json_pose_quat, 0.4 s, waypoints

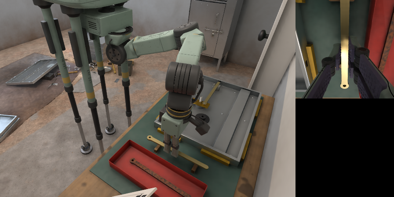R 719 -283 873, 0 0 -100, 8 -100 0, 11. Base. Camera 882 -623 1346, -48 63 -61, 79 62 1
{"arm": {"position": [0.719, -0.283, 0.873], "rotation": [0.000, -0.999, -0.038, -0.001], "gripper": 0.011}, "base": [0.000, 0.000, 0.000]}

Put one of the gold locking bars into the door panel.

{"arm": {"position": [0.707, -0.241, 0.915], "rotation": [0.003, -0.992, 0.129, 0.002], "gripper": 0.000}}
